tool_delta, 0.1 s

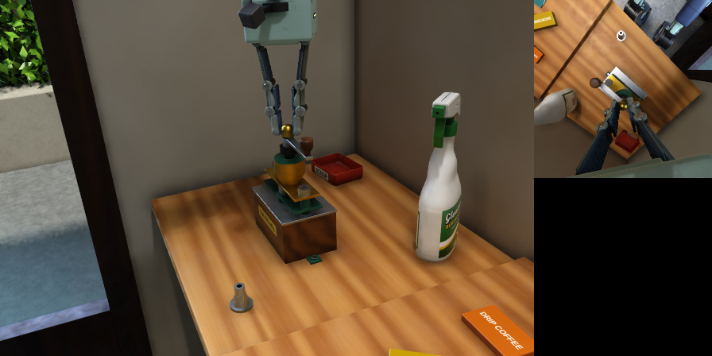R 12 258 746, 0 100 -1, -98 0 22, 19. Base. Camera 466, -3 43 90, 100 7 0

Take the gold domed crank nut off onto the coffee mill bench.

R499500500500499441491 B500500500
